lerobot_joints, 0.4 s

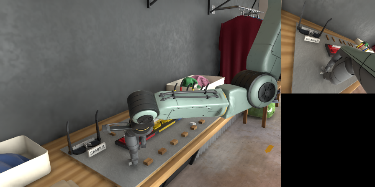R joints -78 16 79 -39 -99 93, 311 459 41, 3 -1 -100, 94 -34 4, 0, tips 20 42 149, 22 70 150, 8 53 82, -13 49 73. Torso joints 757. Base. Camera -265 715 436, 86 -44 -26, -47 -88 -5
{"j1.pos": -78.2, "j2.pos": 16.4, "j3.pos": 78.8, "j4.pos": -39.2, "j5.pos": -98.9, "j6.pos": 92.9, "grip.pos": 0, "thumb_x.pos": 19.5, "thumb_y.pos": 42.4, "thumb_z.pos": 148.6, "index_x.pos": 21.7, "index_y.pos": 70.0, "index_z.pos": 149.9, "middle_x.pos": 7.7, "middle_y.pos": 53.1, "middle_z.pos": 81.9, "ring_x.pos": -13.4, "ring_y.pos": 48.6, "ring_z.pos": 73.0, "t1.pos": 757.5, "forward.pos": 0.0, "left.pos": 0.0, "turn_left.pos": 0.0}

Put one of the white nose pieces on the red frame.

{"j1.pos": -78.2, "j2.pos": 16.5, "j3.pos": 81.2, "j4.pos": -39.5, "j5.pos": -100.9, "j6.pos": 91.3, "grip.pos": 0, "thumb_x.pos": 19.5, "thumb_y.pos": 48.0, "thumb_z.pos": 147.2, "index_x.pos": 21.8, "index_y.pos": 65.4, "index_z.pos": 148.6, "middle_x.pos": 7.7, "middle_y.pos": 53.1, "middle_z.pos": 79.0, "ring_x.pos": -13.4, "ring_y.pos": 49.5, "ring_z.pos": 70.9, "t1.pos": 757.5, "forward.pos": 0.2, "left.pos": 0.0, "turn_left.pos": 0.0}
